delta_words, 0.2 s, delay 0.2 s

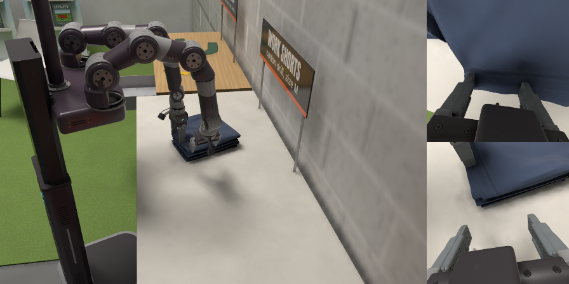R -21 928 1410, -13 84 53, 93 -8 36, 94. L -144 990 1590, 0 100 0, 50 0 -87, 74. Base. Camera 1857, 1 54 84, 100 -2 0

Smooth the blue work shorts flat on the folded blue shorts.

R right 0 L left 2 up 21 away 1 tipleft 1 open 1 B500500500
